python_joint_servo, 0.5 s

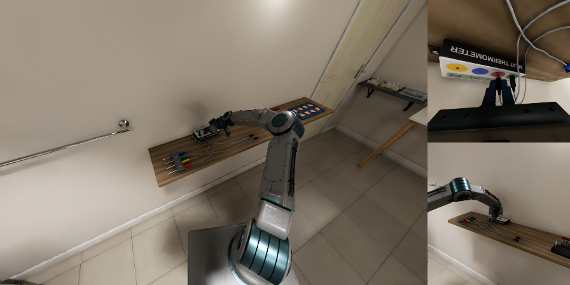R joints 34 64 52 81 -3 25 -67, 757 91 65, 43 61 -67, -82 57 -1, 11. Torso joints 572. Base. Camera 3 139 686, 71 -9 -70, -13 -99 0
arm.servo_j([0.588, 1.126, 0.903, 1.416, -0.050, 0.429, -1.174])
arm.gripper.move(0.011)
torso.move(0.572)
base.move(0.000, 0.000, 0.000)

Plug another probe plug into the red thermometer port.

arm.servo_j([0.578, 1.159, 0.892, 1.405, -0.059, 0.415, -1.185])
arm.gripper.move(0.000)
